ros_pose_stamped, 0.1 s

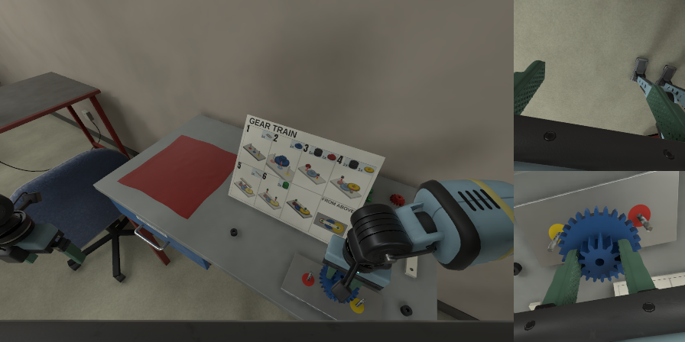R 286 -193 912, 0 0 -100, 48 88 0, 40. L 334 494 910, -1 0 -100, 0 -100 0, 110. Base. Head 0 45. Camera 115 0 1430, 71 0 -71, 0 -100 0
right_pose: {position: {x: 0.2861, y: -0.1926, z: 0.9124}, orientation: {x: 0.245, y: 0.970, z: 0.001, w: 0.002}}
right_gripper: {position: 0.0402}
left_pose: {position: {x: 0.3337, y: 0.4935, z: 0.9095}, orientation: {x: -1.000, y: 0.000, z: 0.003, w: 0.002}}
left_gripper: {position: 0.1100}
base: {forward: 0.0000, left: 0.0000, turn_left: 0.000}
head: {pan: 0.001, tilt: 0.786}

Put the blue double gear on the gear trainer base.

right_pose: {position: {x: 0.2851, y: -0.1926, z: 0.9074}, orientation: {x: 0.245, y: 0.970, z: 0.001, w: 0.002}}
right_gripper: {position: 0.0302}
base: {forward: 0.0002, left: 0.0001, turn_left: 0.000}
